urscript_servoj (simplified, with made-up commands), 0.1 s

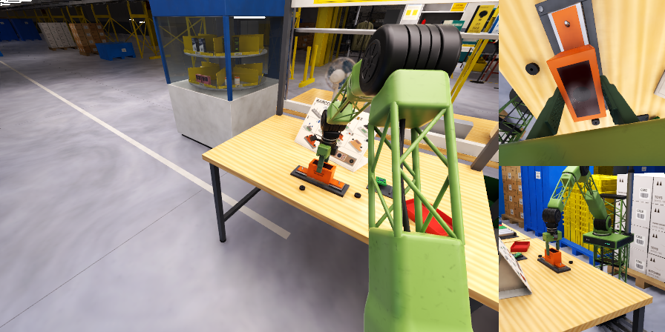R joints -13 41 91 0 48 -60, 901 188 80, 0 0 -100, 95 -30 0, 58. Torso joints 608. Base. Camera 22 226 666, 76 29 -58, 35 -94 0
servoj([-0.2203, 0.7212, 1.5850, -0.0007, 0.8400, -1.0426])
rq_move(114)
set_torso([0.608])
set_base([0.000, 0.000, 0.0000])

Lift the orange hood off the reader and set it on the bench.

servoj([-0.2201, 0.7118, 1.5772, 0.0000, 0.8579, -1.0432])
rq_move(133)
set_base([0.000, 0.000, -0.0001])
